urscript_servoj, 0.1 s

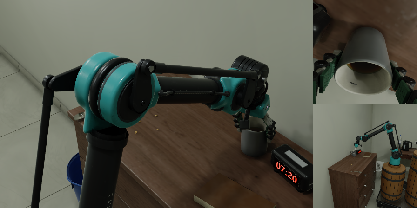R joints -12 19 119 2 71 -8, 868 109 69, 30 10 -95, -33 95 0, 77. Camera -15 -638 988, 48 66 -58, 80 -60 -3
servoj([-0.2076, 0.3339, 2.0707, 0.0422, 1.2452, -0.1319])
rq_move(85)

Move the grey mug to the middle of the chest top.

rq_move(119)
